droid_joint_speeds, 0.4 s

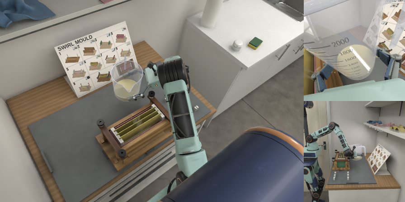R joints 19 58 -26 85 -97 -91 29, 604 -108 154, 41 80 -43, 91 -40 12, 128. Torso joints 448. Base. Camera -1 267 1052, 42 -39 -82, -60 -80 8

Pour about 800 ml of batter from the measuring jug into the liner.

[0.01, -0.02, 0.03, -0.04, 0.00, -0.01, -0.42, 0.13, 0.000, 0.000, 0.000, 0.000]
